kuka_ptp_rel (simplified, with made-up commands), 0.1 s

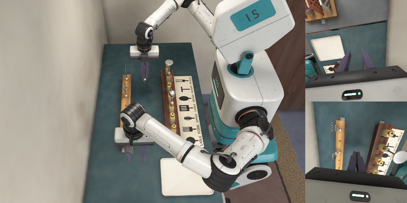R joints 133 40 -123 103 -60 81 -39, 443 -207 147, 1 1 -100, -100 0 -1, 4. L joints 125 46 -112 90 -66 94 -50, 480 270 179, 0 0 -100, 100 0 0, 43. Torso joints 256. Base. Camera 438 804 1106, -2 -66 -75, -100 3 0

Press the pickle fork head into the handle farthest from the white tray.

R: PTP_REL {A1 2.89, A2 4.40, A3 -0.51, A4 3.54, A5 -0.32, A6 2.19, A7 -0.10}
R: GRIP(0.0)
L: PTP_REL {A1 -0.03, A2 0.05, A3 -0.02, A4 0.07, A5 -0.03, A6 -0.06, A7 0.02}
